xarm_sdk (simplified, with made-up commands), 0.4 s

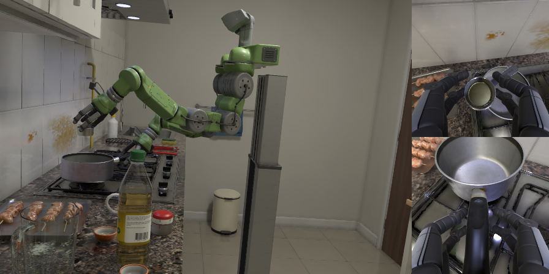R 530 247 81, 56 33 -76, 50 -86 0, 44, tips 19 -30 147, 18 30 147, -18 30 146, -18 -30 146. L 663 433 261, 69 -13 -71, -18 -98 0, 41, tips 18 29 146, 18 -29 147, -18 -33 147, -18 33 147. Base. Camera 296 1785 441, -6 -99 -14, -100 5 8
right.set_servo_cartesian([530.2, 247.0, 80.9, -180.0, -40.6, 30.3])
right.set_gripper_position(299)
right.move_thumb(18.6, -29.9, 146.8)
right.move_index(18.4, 30.4, 146.8)
right.move_middle(-18.4, 30.0, 146.1)
right.move_ring(-18.4, -29.9, 146.1)
left.set_servo_cartesian([662.5, 432.6, 261.3, 179.8, -44.8, -10.0])
left.set_gripper_position(279)
left.move_thumb(18.4, 28.8, 146.4)
left.move_index(18.4, -28.6, 146.7)
left.move_middle(-18.4, -33.1, 146.9)
left.move_ring(-18.4, 32.6, 146.8)
base.move(0.0, 0.0, 0.0)

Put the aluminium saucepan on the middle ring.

right.set_servo_cartesian([529.9, 247.1, 80.9, -179.9, -40.6, 30.2])
right.set_gripper_position(236)
right.move_thumb(18.6, -23.9, 146.8)
right.move_index(18.4, 25.4, 146.8)
right.move_middle(-18.4, 26.0, 147.1)
right.move_ring(-18.4, -25.9, 147.1)
left.set_servo_cartesian([662.5, 432.5, 261.5, 179.8, -44.8, -10.0])
left.move_thumb(18.4, 28.7, 146.1)
left.move_index(18.4, -29.1, 146.0)
left.move_middle(-18.4, 7.9, 130.9)
left.move_ring(-18.4, -7.4, 130.8)
